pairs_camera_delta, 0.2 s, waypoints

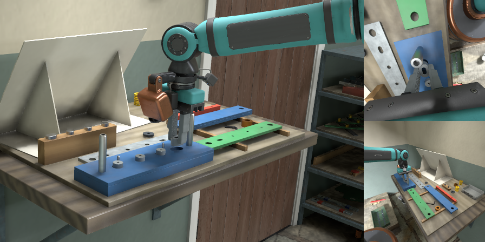R -10 37 1318, -7 96 29, 73 24 -64, 21. Base. Camera 493, 7 -95 -29

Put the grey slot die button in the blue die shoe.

position x=-1 y=+7 z=+2 grip=-21 | base forward=+0 left=+0 turn_left=+0.0
